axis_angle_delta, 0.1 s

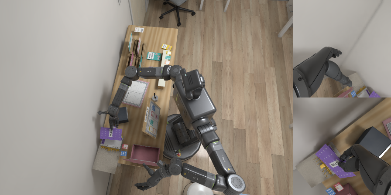R 594 -110 122, 31 73 -61, 3 -65 -76, 0, tips 17 43 123, 22 54 125, 5 52 125, -12 50 121, -28 50 109. L 464 325 465, 62 -54 -58, -64 -77 2, 96, tips 15 12 123, 21 -106 124, 4 -106 125, -13 -107 122, -28 -104 102. Base. Camera 385 420 1705, -8 -40 -91, -94 33 -6

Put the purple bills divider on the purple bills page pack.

right position: 1.7 2.8 -3.5; rotation: 0.79 0.14 -0.59 7.5; thumb: 0.3 3.4 -2.0; index: -0.3 -2.3 -1.2; middle: 0.0 -1.0 -0.5; ring: 0.1 -0.3 -0.1; little: 0.1 0.1 0.0
left position: 0.0 0.0 0.0; rotation: 0.60 -0.36 -0.71 0.1
base: 0.0 0.0 0.0
